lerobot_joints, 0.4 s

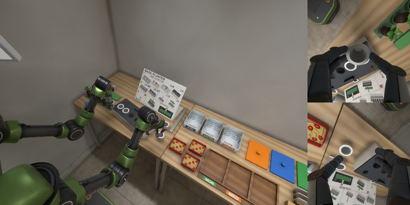R joints 0 31 105 -22 -104 -137, 641 -242 152, 10 16 -98, -63 77 7, 73, tips 0 -46 146, 12 45 147, -12 44 147. L joints -10 38 97 -31 -105 -146, 659 170 183, 0 0 -100, 77 64 0, 47, tips 0 32 145, 12 -32 147, -12 -32 147. Torso joints 578. Base. Camera 163 -526 976, 60 38 -71, 55 -83 2
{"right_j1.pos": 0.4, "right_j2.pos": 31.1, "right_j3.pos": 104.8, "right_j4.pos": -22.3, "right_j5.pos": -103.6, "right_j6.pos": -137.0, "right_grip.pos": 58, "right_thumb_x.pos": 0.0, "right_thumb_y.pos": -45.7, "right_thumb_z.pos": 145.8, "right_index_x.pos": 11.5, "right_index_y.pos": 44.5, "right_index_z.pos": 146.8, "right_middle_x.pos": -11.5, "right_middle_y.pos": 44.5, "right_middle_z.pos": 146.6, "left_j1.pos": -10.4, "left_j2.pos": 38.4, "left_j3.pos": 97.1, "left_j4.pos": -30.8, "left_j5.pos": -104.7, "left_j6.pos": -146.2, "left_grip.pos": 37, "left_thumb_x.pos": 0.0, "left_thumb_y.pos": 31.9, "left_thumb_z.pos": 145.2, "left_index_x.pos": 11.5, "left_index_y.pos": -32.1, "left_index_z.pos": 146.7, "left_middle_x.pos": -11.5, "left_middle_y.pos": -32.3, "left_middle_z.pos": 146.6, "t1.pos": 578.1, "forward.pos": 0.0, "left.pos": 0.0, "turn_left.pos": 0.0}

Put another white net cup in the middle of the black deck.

{"right_j1.pos": 0.4, "right_j2.pos": 31.1, "right_j3.pos": 104.8, "right_j4.pos": -22.2, "right_j5.pos": -103.6, "right_j6.pos": -137.0, "right_grip.pos": 58, "right_thumb_x.pos": 0.0, "right_thumb_y.pos": -46.0, "right_thumb_z.pos": 145.8, "right_index_x.pos": 11.5, "right_index_y.pos": 44.9, "right_index_z.pos": 146.8, "right_middle_x.pos": -11.5, "right_middle_y.pos": 44.8, "right_middle_z.pos": 146.6, "left_j1.pos": -20.3, "left_j2.pos": 45.2, "left_j3.pos": 84.9, "left_j4.pos": -32.0, "left_j5.pos": -101.9, "left_j6.pos": -140.7, "left_grip.pos": 26, "left_thumb_x.pos": 0.0, "left_thumb_y.pos": 22.5, "left_thumb_z.pos": 143.5, "left_index_x.pos": 11.5, "left_index_y.pos": -24.3, "left_index_z.pos": 145.6, "left_middle_x.pos": -11.5, "left_middle_y.pos": -24.6, "left_middle_z.pos": 145.0, "t1.pos": 578.1, "forward.pos": 0.0, "left.pos": -0.1, "turn_left.pos": 0.0}
